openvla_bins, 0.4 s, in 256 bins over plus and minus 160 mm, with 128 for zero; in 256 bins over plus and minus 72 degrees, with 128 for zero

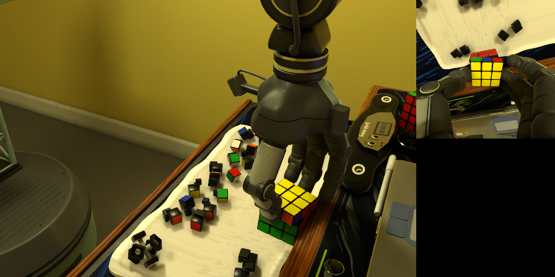R 110 76 566, 3 86 52, 72 -38 58, 51, tips 0 -37 176, 30 47 178, 0 37 180, -30 47 178. Camera 487, 0 -85 -53

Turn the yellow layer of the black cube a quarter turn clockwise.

128 127 128 128 135 132 61 128 128 128 128 128 128 128 128 128 128 128 128
